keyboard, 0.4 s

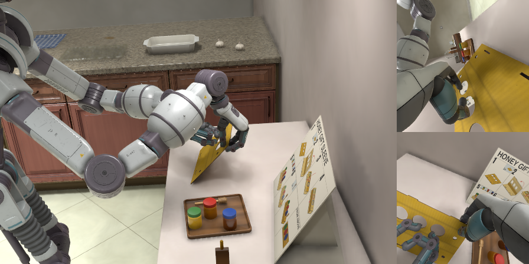R 45 798 1464, -32 93 16, 93 34 -16, 0, tips 22 48 153, 30 67 155, 5 68 154. L 20 830 1564, 91 34 -25, 24 5 97, 13, tips 24 -35 133, 26 -82 136, 9 -55 92. Camera 1815, -3 45 89, 100 7 0

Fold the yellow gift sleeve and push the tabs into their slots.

R> d13 f9 s2 k1 l6 L> a12 f3 w9 i1 q1 j2 z12 thumb 0 8 1 index -1 -8 -1
